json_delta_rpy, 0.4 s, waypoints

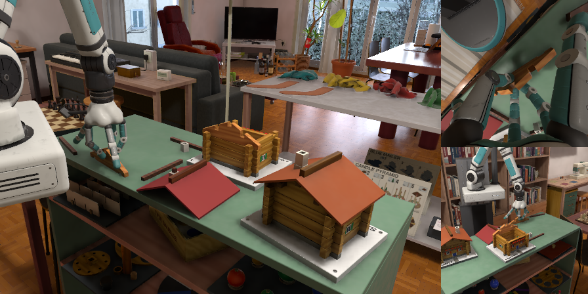R 324 279 40, 0 0 -100, 97 24 0, 13, tips 0 -15 147, 110 -35 132, 9 12 147, -8 12 147, -110 -36 132. Base. Camera 87 -694 470, 49 78 -39, 85 -52 3

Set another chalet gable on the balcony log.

{"arm": {"position": {"x": 1.5, "y": -0.6, "z": 25.5}, "grip": 0.00, "thumb": {"thumb_x": 0.0, "thumb_y": 21.7, "thumb_z": -15.2}, "index": {"index_x": -8.1, "index_y": 2.3, "index_z": 6.3}, "middle": {"middle_x": -10.7, "middle_y": -15.5, "middle_z": -12.5}, "ring": {"ring_x": 10.6, "ring_y": -16.5, "ring_z": -13.1}, "little": {"little_x": 8.1, "little_y": 2.8, "little_z": 7.0}}, "base": {"forward": 0.0, "left": -0.1, "turn_left": 0.0}}
